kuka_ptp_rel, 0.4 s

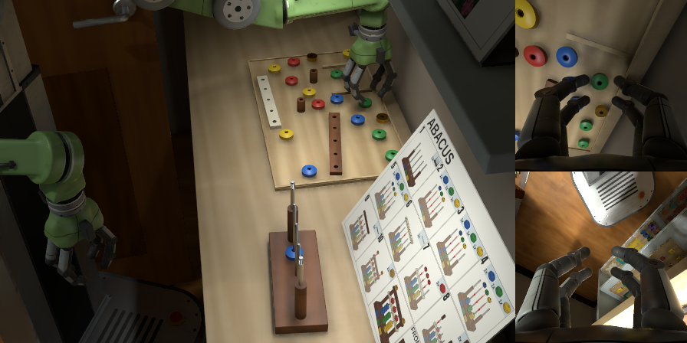R joints -8 -67 34 128 142 115 87, 168 -185 64, 0 0 -100, 46 89 0, 30, tips 18 -23 146, 18 23 147, -18 23 147, -18 -23 147. L joints 31 32 21 37 35 -109 -136, 553 482 51, 0 0 -100, 77 63 0, 34, tips 18 25 146, 18 -25 146, -18 -25 147, -18 25 146. Torso joints 728. Base. Camera 721 -854 982, -24 71 -66, 96 29 -4

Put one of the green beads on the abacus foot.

R: GRIP(30.1)
L: PTP_REL {A1 0.03, A2 2.65, A3 -5.23, A4 -2.41, A5 -3.30, A6 6.90, A7 -3.32}
L: GRIP(17.8)
L: SET_thumb({thumb_x 0.0, thumb_y -5.8, thumb_z 0.0})
L: SET_index({index_x 0.0, index_y 7.9, index_z 0.3})
L: SET_middle({middle_x 0.0, middle_y 7.6, middle_z -0.9})
L: SET_ring({ring_x 0.0, ring_y -7.9, ring_z -0.9})
